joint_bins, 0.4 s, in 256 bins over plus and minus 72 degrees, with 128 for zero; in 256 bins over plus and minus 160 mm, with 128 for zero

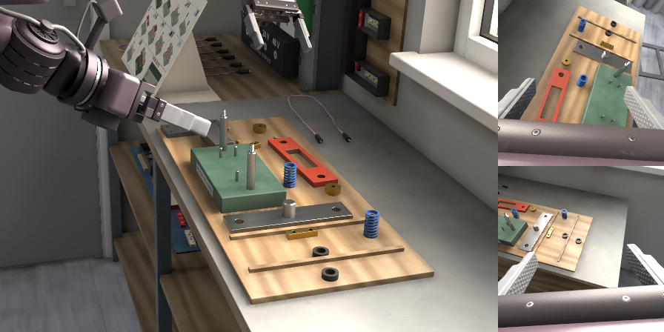R joints -5 126 -103 138 70 16 -120, 258 -399 341, 84 22 -50, 32 -94 11, 110. L joints 79 45 -99 68 -42 42 -127, 606 154 266, 7 -77 -64, -95 -24 18, 110. Torso joints 924. Base. Camera 58 -1319 698, 28 87 -41, 95 -30 3

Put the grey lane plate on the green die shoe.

128 128 131 127 126 127 130 255 128 125 127 125 128 129 128 255 128 128 128 128
